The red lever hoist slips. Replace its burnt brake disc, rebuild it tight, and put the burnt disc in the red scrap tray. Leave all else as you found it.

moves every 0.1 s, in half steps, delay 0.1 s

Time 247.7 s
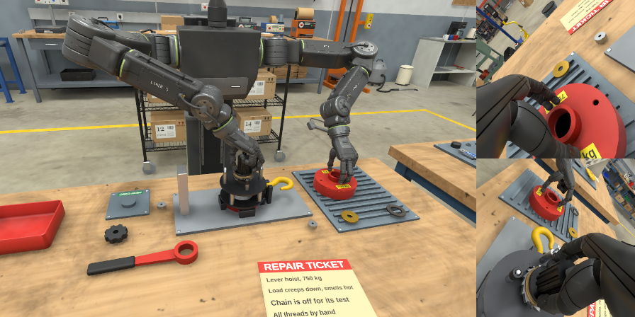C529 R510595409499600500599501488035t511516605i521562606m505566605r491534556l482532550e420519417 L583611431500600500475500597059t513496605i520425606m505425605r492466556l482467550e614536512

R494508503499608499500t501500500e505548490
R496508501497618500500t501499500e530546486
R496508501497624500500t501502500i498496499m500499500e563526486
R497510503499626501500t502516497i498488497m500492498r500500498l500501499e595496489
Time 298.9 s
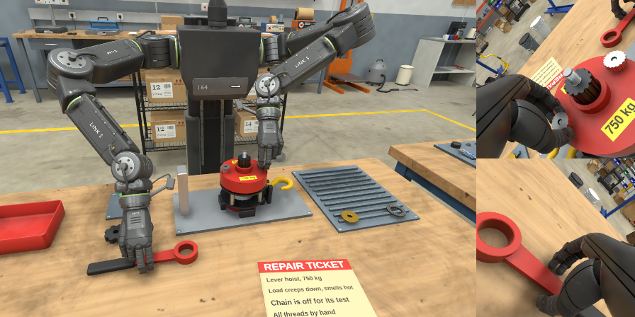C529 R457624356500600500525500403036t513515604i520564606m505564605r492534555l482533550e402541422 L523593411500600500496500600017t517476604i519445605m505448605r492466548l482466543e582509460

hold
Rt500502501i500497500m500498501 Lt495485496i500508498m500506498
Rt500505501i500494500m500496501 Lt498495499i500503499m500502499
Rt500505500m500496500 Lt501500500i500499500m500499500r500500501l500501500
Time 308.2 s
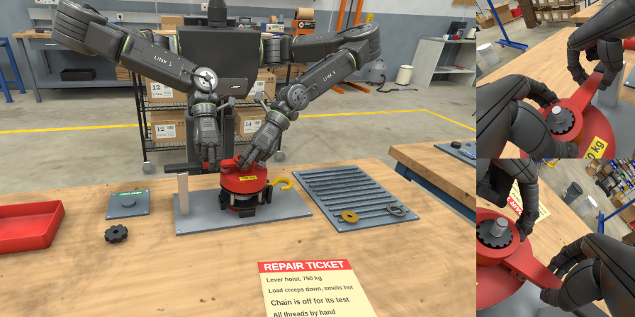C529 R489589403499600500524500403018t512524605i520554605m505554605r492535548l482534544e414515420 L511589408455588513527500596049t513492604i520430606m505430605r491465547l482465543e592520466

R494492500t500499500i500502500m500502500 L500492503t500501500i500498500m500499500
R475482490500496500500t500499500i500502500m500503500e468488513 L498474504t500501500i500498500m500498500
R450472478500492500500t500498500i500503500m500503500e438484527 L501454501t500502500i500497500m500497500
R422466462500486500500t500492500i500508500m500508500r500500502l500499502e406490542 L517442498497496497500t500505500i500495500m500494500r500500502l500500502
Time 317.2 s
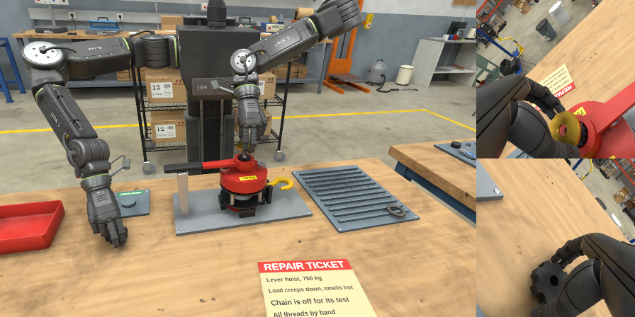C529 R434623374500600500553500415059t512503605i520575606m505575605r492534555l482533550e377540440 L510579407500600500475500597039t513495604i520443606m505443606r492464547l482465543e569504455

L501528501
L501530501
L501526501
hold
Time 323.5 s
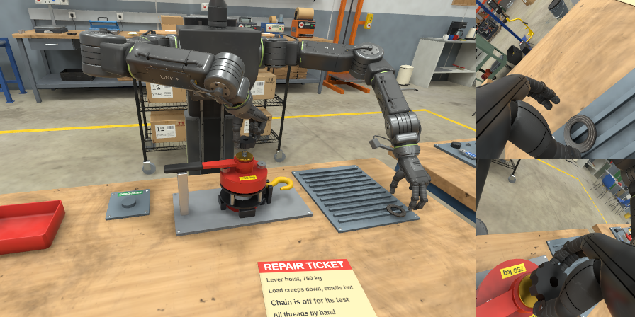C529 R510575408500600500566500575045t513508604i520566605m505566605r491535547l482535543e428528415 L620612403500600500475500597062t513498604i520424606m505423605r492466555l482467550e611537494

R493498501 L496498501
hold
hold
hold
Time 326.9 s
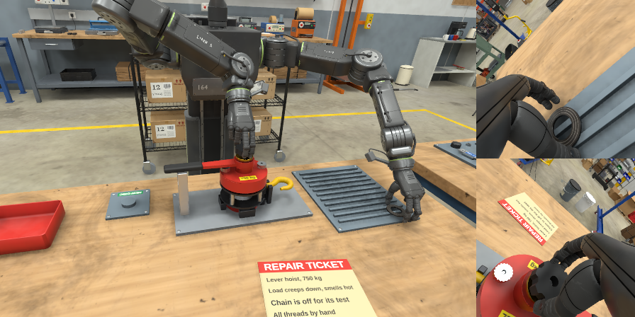C529 R510581408501600501497501400045t513509605i520567605m505567605r492536547l482535543e448497426 L620622403500600500475500597062t513498604i520424606m505423605r492466555l482467550e609541491

R498498504497644503500e632484556
R498498504499640501500e620492561
R500496506499604501500e594490555
hold
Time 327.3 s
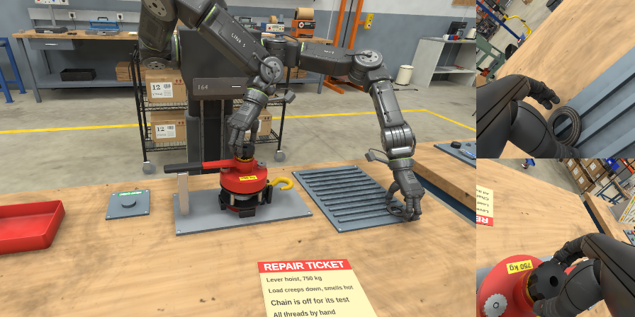C529 R509581408500600501425500433045t513509605i520567605m505566605r492536547l482535543e467494435 L620622403500600500475500597062t513498604i520424606m505423605r492466555l482467550e609541491

hold
R500498503500506500500
R501498504 L497498503
hold
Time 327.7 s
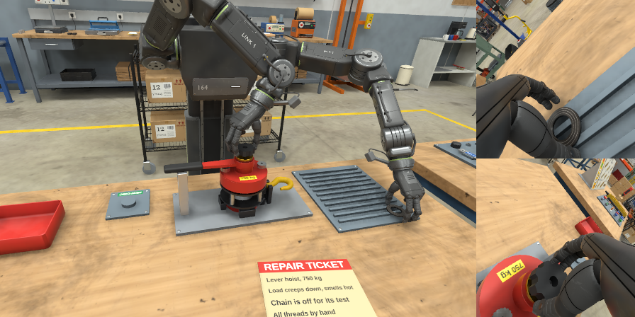C529 R510581408500600500416500446045t513509605i520567605m505567605r492536547l482535543e470494437 L620621402500600500475500597062t513498604i520424606m505423605r492466555l482467550e609541491

R501498504500498500500t501512499i499493499m500492498
R500498503500496500500t500501500i500499500m500499500
R500498503500488500500t500499500i500501500m500501500
R500498503500474500500t500498500i500501500m500501500e485502489
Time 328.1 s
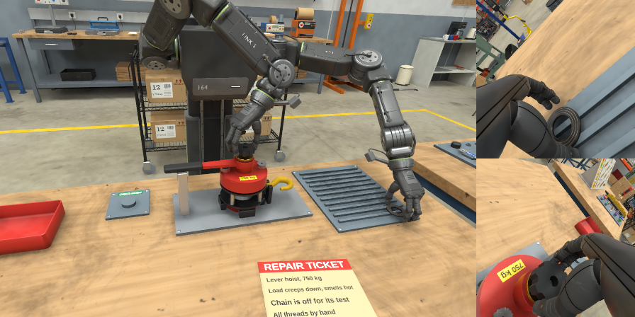C529 R510581408500600500416500446047t513508605i520568605m505568605r492536547l482535543e469494437 L620622403500600500475500597062t513498604i520424606m505423605r492466555l482467550e609541491

R499498501500448500500t500498500i500501500m500501500e460506474
R497498500500412500500t500497500i500502500m500501500e427510456
R497498500499382499500t500495500i500506500m500506500r500500501l500499502
R497498503499364499500t500497500r500498505l500498505
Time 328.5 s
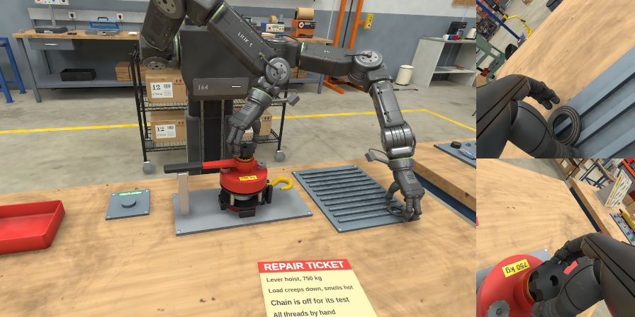C529 R510581408499600501439500421052t513506605i520571605m505570606r492536547l482535543e460494431 L620622403500600500475500597062t513498604i520424606m505423605r492466555l482467550e609541490

R497498506500356500500i500503500m500504500r500499504l500499504e379514456
R497498506500356500500l500500502
R497500503501356499500r500498503l501500501
R496500501500356497500r500498503l501500501
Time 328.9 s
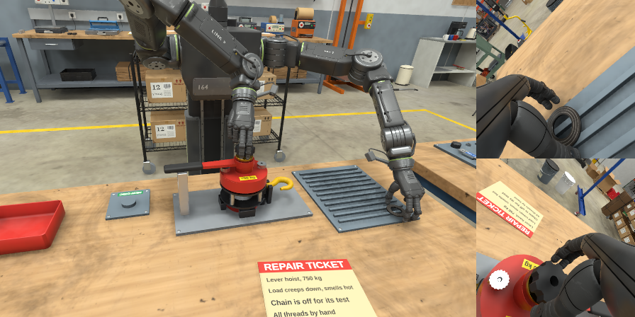C529 R510580408499600500515500401059t513503605i520575605m505575605r492535551l481533547e440496425 L620621403500600500475500597062t513498604i520424606m505423605r492466555l482467550e609541490

R496500501500360497500
R497500503501370499500l500500501e410532490
R497498503501380499500r500501501l500500501
R497498500500390497500l500500501e450546486
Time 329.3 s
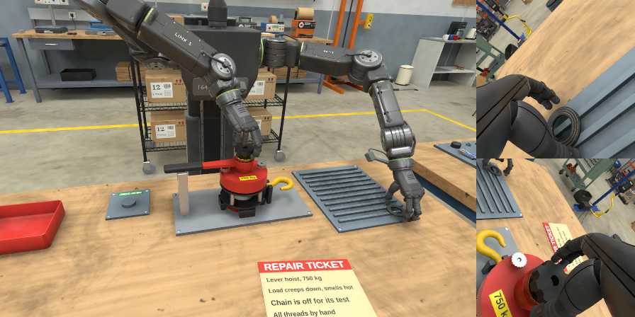C529 R510581409498600501585502447059t513503605i520575605m505575605r492533554l482533548e424501423 L620622403500600500475500597062t513498604i520424606m505423605r492466555l482467550e609541490

R499496496499396496500r500501501l500500501
R499498496499398496500l500500501
R497498497501388499500r500500501
R496500501504374499500
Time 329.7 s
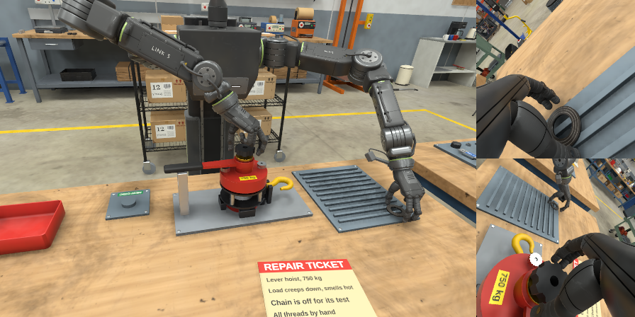C529 R510581408498600499600502497059t513503605i520575605m505575605r492534555l482533549e418515419 L620622403500600500475500597062t513498604i520424606m505423605r492466555l482467550e609541490

R497498503504362499500e550606468
R500498506504360496500
R501498504504396496500
R500498506503440497500
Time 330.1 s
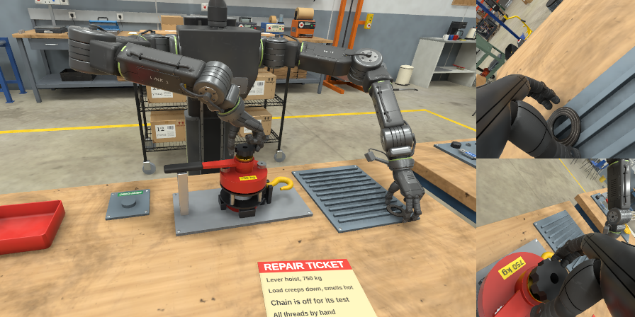C529 R510581408499600499575501566059t513503605i520575605m505575605r492534556l482533550e426529415 L620622403500600500475500597062t513498604i520424606m505423605r492466555l482467550e609541490

R498498504
hold
hold
hold
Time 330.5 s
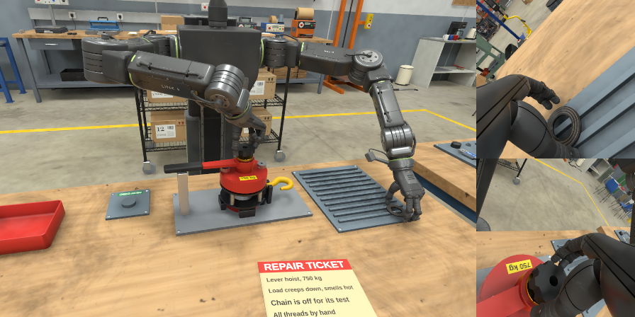C529 R510580409500600500563500578059t513503605i520575605m505575605r492534556l482533550e428531414 L620622403500600500475500597062t513498604i520424606m505423605r492466555l482467550e609541490

R499500501500502500500t500504500i500496500m500495500
R499500501500504500500
R496500501500506500500i500496500m500495500e500494500
R496498501500508500500t499503500i500495500m500495500
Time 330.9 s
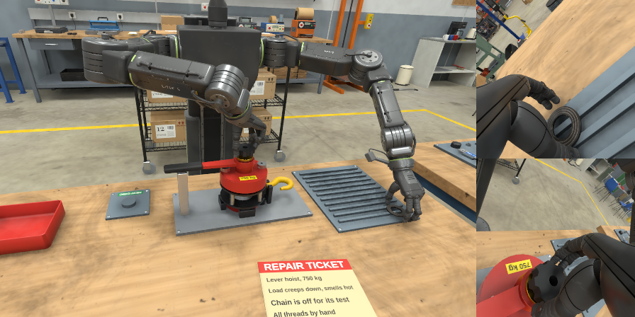C529 R510581408500600500564500577052t513507605i520571605m505571606r492534556l482533550e428530414 L620622403500600500475500597062t513498604i520424606m505423605r492466555l482467550e609541490

R497498503500508500500t499503500m500495500
R499498501500510500500t500503500i500495500m500500499
R499498501500520500500t500499500i499500500m500499500
R497498500500538500500t501508500i499497500m500495499r500500499
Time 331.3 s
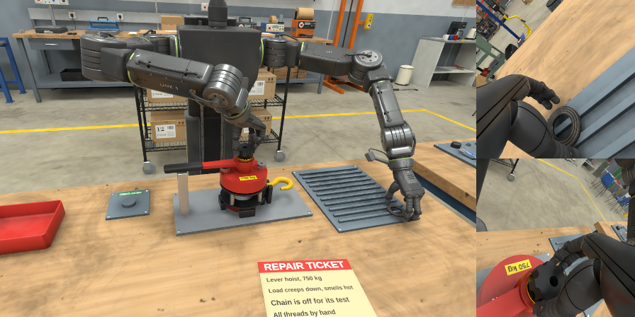C529 R510580408500600500570500571049t512507605i520569606m505569605r492534556l482533550e427529415 L620622403500600500475500597062t513498604i520424606m505423605r492466555l482467550e609541490

R497500500500574500500t501516498i499493499m500491498r500500497l501500498e453470511
R496500501500606500500t502522497i499489499m500489498
R496500501499628499500
R497498503499632499500t501521496i499487498m500488497r500500498l500500498e485370538
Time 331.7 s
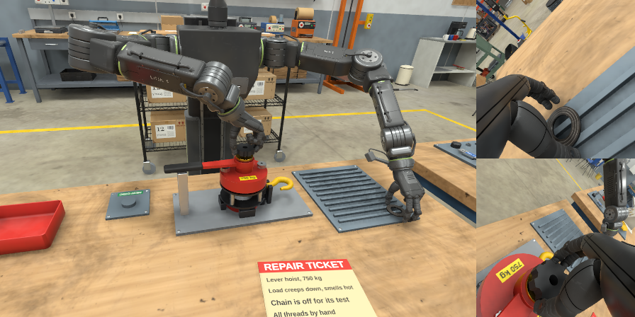C529 R510581408498600500595502530046t513510605i520569605m505568605r492533553l482533548e419522417 L620622403500600500475500597062t513498604i520424606m505423605r492466555l482467550e609541490

R498498504500622497500r500500498
R496498504500608497500r500500498l500500498e547362546
R496500504501598499500t502522496i498489499r500500498l500501498e534430526
R496500504500606500500e524492500
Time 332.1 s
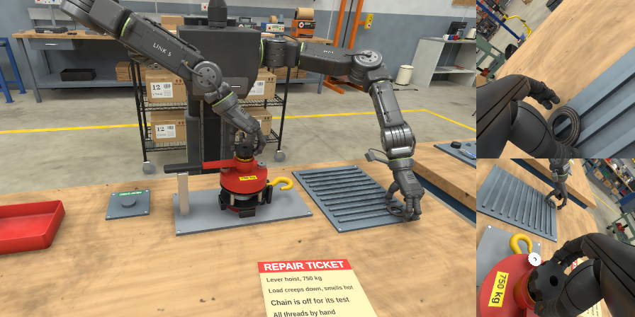C529 R510581408499600501594501465045t511510604i520568605m505568605r492533551l482534545e423501424 L620622403500600500475500597062t513498604i520424606m505423605r492466555l482467550e609541490

R497498503499620499500t504522497r500500498l500501498
R497498503496634498500
R499498501496640498500e601490498
R500498503497642500500t502520497r500501499l500501499e623480510
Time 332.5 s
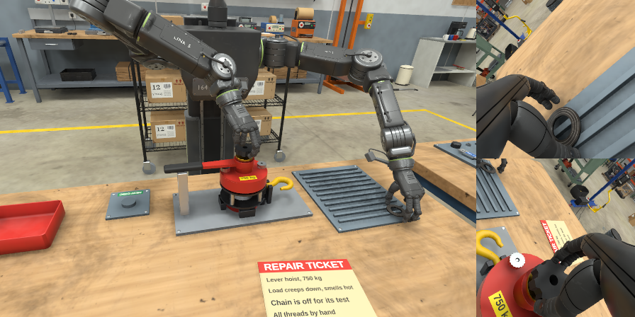C529 R510581408500600501548501412045t513510605i520568605m505568605r492533549l482534544e431502422 L620622403500600500475500597062t513498604i520424606m505423605r492466555l482467550e609541490

R500498503499642501500e639464528
R498498504497642503500e652454551
R497498503497644503500t503522496m500488498r500501499e641470550
R497498503497644503500e631486551
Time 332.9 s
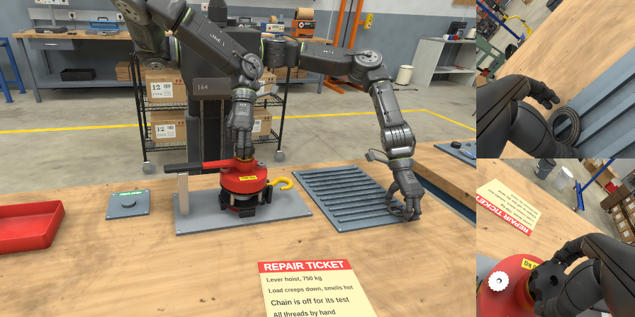C529 R510581408501600501470501405045t512509605i520568605m505567605r492534548l482535543e453495428 L620622403500600500475500597062t513498604i520424606m505423605r492466555l482467550e609541490

R500498503499640501500e621494555
R500498503499606501500e594494550
R500498503499562501500r499501499
R500498503
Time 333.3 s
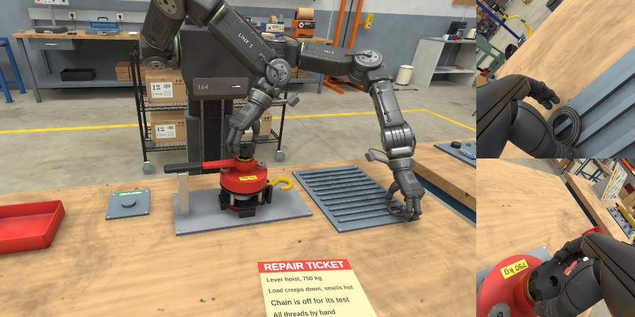C529 R510581408500600500417500444045t512510605i520568606m505567605r492535547l482535543e468494436 L620622403500600500475500597062t513498604i520424606m505423605r492466555l482467550e609541490

hold
hold
hold
R500498503500496500500t503513499i500493500m500493499
R499498501500492500500t500502500i500499500m500499500
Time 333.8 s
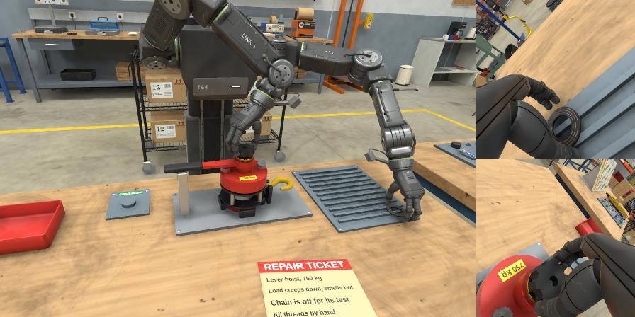C529 R510581408500600500417500444046t512510605i520568606m505568606r491536547l482535543e469494436 L620622403500600500475500597062t513498604i520424606m505423605r492466555l482467550e609541490

R499498501500480500500t500499500i500501500m500501500e486502491
R499498501500462500500t500498500i500501500m500501500e471504480
R499500501503426500500t500498500i500502500m500502500e440512460
R499500501501394499500t500497500i500502500m500502500
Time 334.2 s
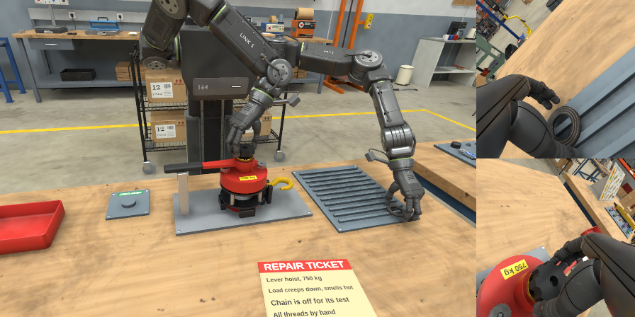C529 R510581408499600500429500429050t512507605i520570606m505570606r491536547l482535543e465494434 L620622403500600500475500597062t513498604i520424606m505423605r492466555l482467550e609541490

R497498503501370499500t500495500i500506500m500506500r500500501l500499502
R497498503499360499500t500496500i500504500r500499503e394494470
R497498506500356500500t500498500m500503500r500498506l501498505e368526453
R497498503500356500500l500499502
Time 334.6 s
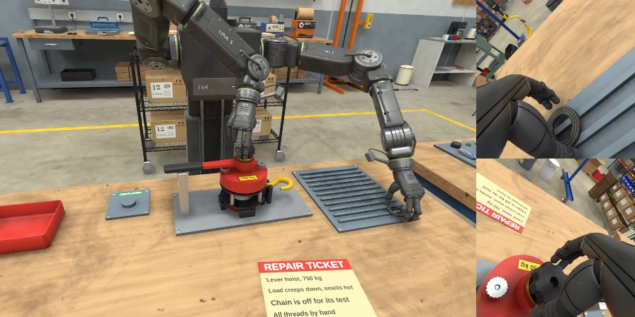C529 R510581408499600500498500400059t512503605i520575606m505575606r491534550l482534545e448494428 L620621403500600500475500597062t513498604i520424606m505423605r492466555l482467550e609541490

R496498501501356499500l501498503
R496498501500358497500r500500502l501499502
R496500504500366497500e403532491
R496500504500376497500r500500502e431526495
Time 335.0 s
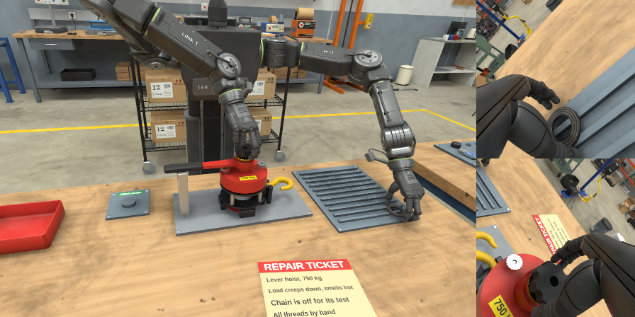C529 R510581409498600501571502430059t512503605i520575606m505575606r491534554l482532549e427500423 L620622403500600500475500597062t513498604i520424606m505423605r492466555l482467550e609541490

R497498500500388497500l500500501e448536490
R499496496500396497500l500500501
R499496496500400497500r500500501
R499498499502392496500
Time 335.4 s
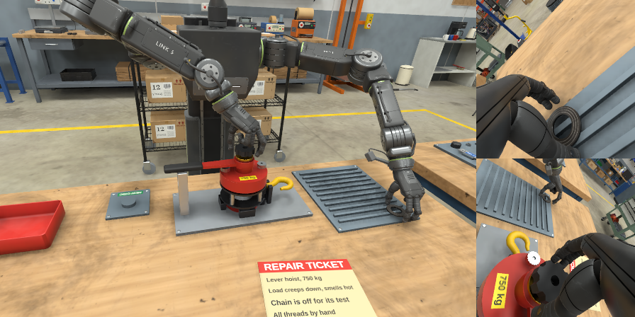C529 R510581408498600499599502484059t512503605i520575606m505575606r491534555l482532550e419508421 L620622403500600500475500597062t513498604i520424606m505423605r492466555l482467550e609541490

R497500500503378497500
R497500503503366497500e537616466
R498498504504358499500
R500496506506380497500
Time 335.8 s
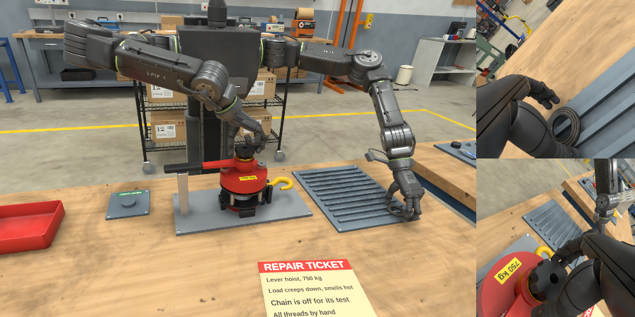C529 R509581408499600498585502553059t512503605i520575606m505575606r491534555l482532550e422526416 L620622403500600500475500597062t513498604i520424606m505423605r492466555l482467550e609541490

R501496504504424499500e559528490
hold
R497498503500490500500
hold
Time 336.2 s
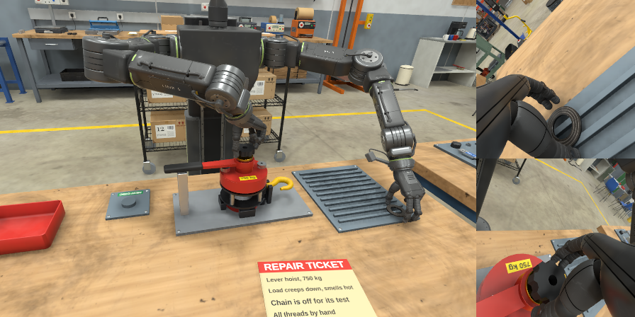C529 R510581408500600500562500578059t512503605i520575606m505575606r491534555l482532550e429530414 L620622403500600500475500597062t513498604i520424606m505423605r492466555l482467550e609541491

R497500503
Rt501502500i500499500m500497500
R499500501500502500500t501504500i500497500m500495500
R497500503500506500500
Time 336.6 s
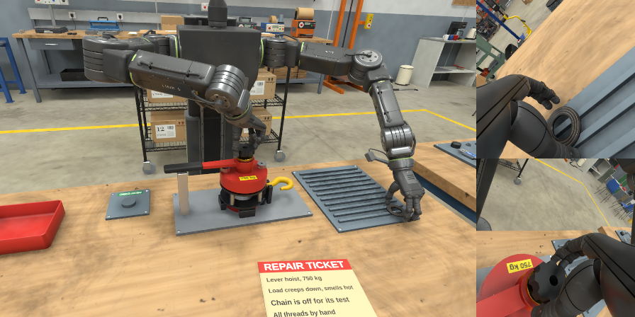C529 R510581408500600500562500578056t513505605i520574606m505573606r491534555l482532550e429530414 L620622403500600500475500597062t513498604i520424606m505423605r492466555l482467550e609541490

R497498503500508500500t500504500i500497500m500495500
R497498503500508500500t500504500i500497500m500495500
R497498503500506500500t500504500m500494500
R497500503500508500500t500499500i500497500m500499500
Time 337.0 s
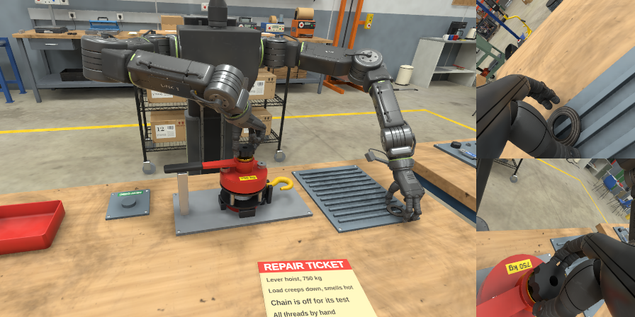C529 R510581408500600500566500575049t513508605i520570606m505569606r491534555l482532550e428530414 L620622403500600500475500597062t513498604i520424606m505423605r492466555l482467550e609541490

R496500501500520500500i500496500m500500499
R497500500500538500500
R497498500499574499500t500503500i500500499m500497499e454474509
R497498500499606499500t501512499i499496499m500492498r500500498l500501499
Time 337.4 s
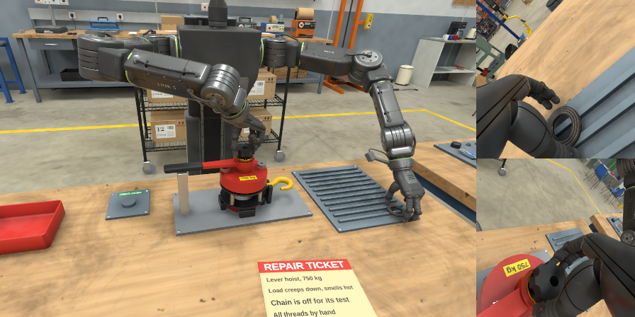C529 R510581408499600500583501555049t512508605i520569605m505569605r491534555l482532550e424528415 L620622403500600500475500597062t513498604i520424606m505423605r492466555l482467550e609541490

R496498501499624499500t501520498i499492499m500489498l501500498e448414526
R497498503500628497500t502521497i499489499m500488497r500500497
R497496503500620497500t501521497i499488499m500486498l501500498
R496498504500610497500m500486497r500500498l500500498e531382537
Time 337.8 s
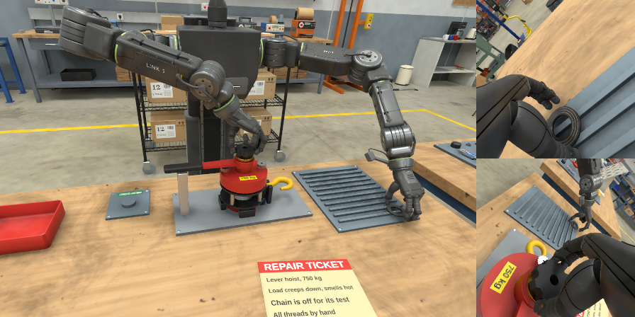C529 R510581408498600500600502495045t512510605i521568605m505568605r492533553l483533548e418512420 L620621403500600500475500597062t513498604i520424606m505423605r492466555l482467550e609541491

R496498504501602499500r500500498l500500498e527440518
R496498504500610497500r500500498l500500498
R497498503499624499500
R497498503496636498500t504521497r500500498l500501498
